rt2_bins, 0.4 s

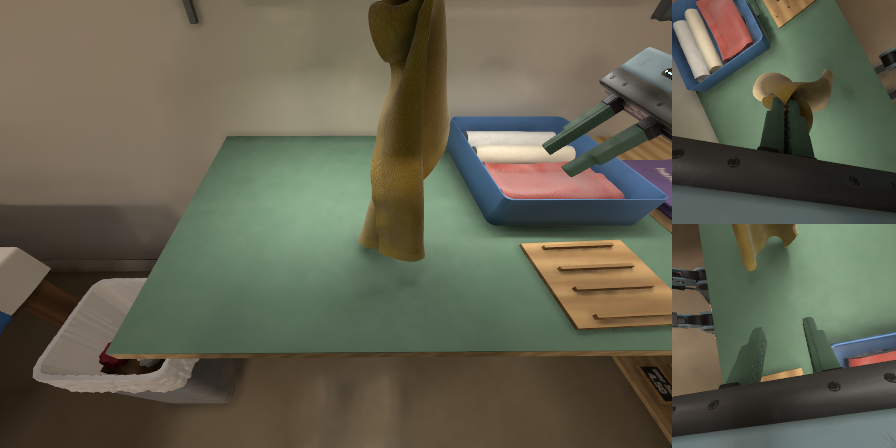R 522 -313 221, 4 58 -82, 100 0 5, 40. L 547 -67 396, 0 -53 -85, -71 59 -37, 3. Base. Head 0 48. Camera 222 0 413, 67 0 -74, 0 -100 0

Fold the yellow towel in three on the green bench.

0 128 128 128 128 128 128 163 131 147 104 126 128 128 245 128 128 128 128 128
